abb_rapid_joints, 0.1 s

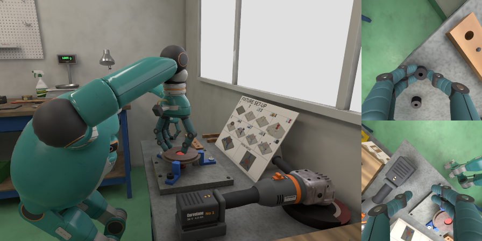R joints 131 105 -70 112 -64 110 76, 405 -368 220, 0 0 -100, -82 57 0, 37, tips 0 -28 145, 12 27 146, -12 27 146. L joints 113 96 -82 128 -81 79 21, 414 286 22, -1 -1 -100, 80 -60 0, 16, tips 0 17 144, 12 -17 146, -12 -16 146. Torso joints 338. Base. Camera 380 -960 455, 7 96 -26, 100 -7 -1
T_ROB_R: MoveAbsJ [131.5,104.9,-70.3,111.7,-63.9,110.0,76.4], vmax, fine, tool0;
T_ROB_R: g_MoveTo 37.5;
T_ROB_R: Set_thumb [0.0,-27.6,145.3];
T_ROB_R: Set_index [11.5,26.9,146.1];
T_ROB_R: Set_middle [-11.5,26.9,146.3];
T_ROB_L: MoveAbsJ [113.2,96.0,-82.3,128.5,-81.3,79.4,20.7], vmax, fine, tool0;
T_ROB_L: g_MoveTo 16.3;
T_ROB_L: Set_thumb [0.0,17.1,144.5];
T_ROB_L: Set_index [11.5,-17.1,146.2];
T_ROB_L: Set_middle [-11.5,-15.7,146.2];
Set_torso [338.3];
Set_base [0.0,0.0,0.0];

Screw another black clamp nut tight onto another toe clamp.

T_ROB_R: MoveAbsJ [131.4,104.9,-70.3,111.7,-63.9,110.0,76.3], vmax, fine, tool0;
T_ROB_R: g_MoveTo 37.3;
T_ROB_R: Set_thumb [0.0,-27.0,145.4];
T_ROB_R: Set_index [11.5,26.8,145.9];
T_ROB_R: Set_middle [-11.5,26.2,145.9];
T_ROB_L: MoveAbsJ [116.1,94.5,-79.7,127.2,-77.8,83.4,21.2], vmax, fine, tool0;
T_ROB_L: g_MoveTo 1.9;
T_ROB_L: Set_thumb [0.0,-6.2,132.6];
T_ROB_L: Set_index [11.5,2.0,138.2];
T_ROB_L: Set_middle [-11.5,3.2,138.3];
Set_base [0.0,0.1,0.0];
